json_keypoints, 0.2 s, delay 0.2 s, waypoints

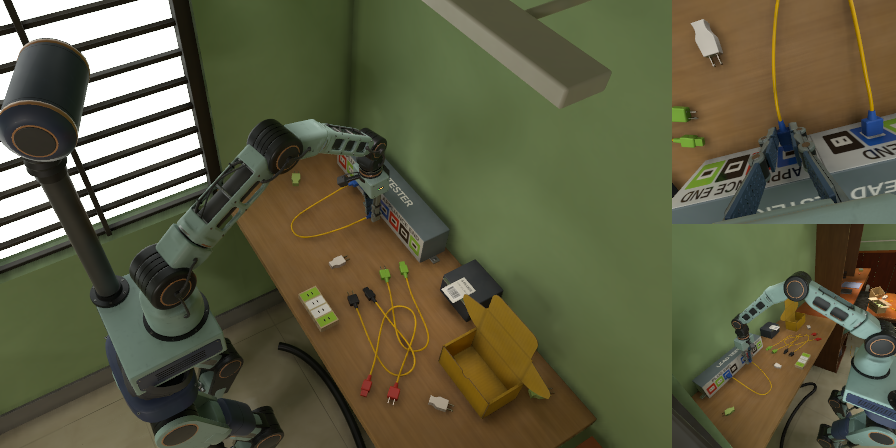R 661 108 61, 10 0 -100, 3 100 0, 21. Base. Camera -63 -806 1378, 35 54 -76, 85 -53 1
{"arm": {"points": [648.9, 108.3, 180.0, 660.2, 87.9, 60.6, 661.5, 128.4, 60.7]}, "base": [0.0, 0.0, 0.000]}

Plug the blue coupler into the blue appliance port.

{"arm": {"points": [658.5, 107.7, 179.8, 671.8, 98.1, 60.5, 672.4, 118.2, 60.7]}, "base": [0.5, 0.0, -0.001]}
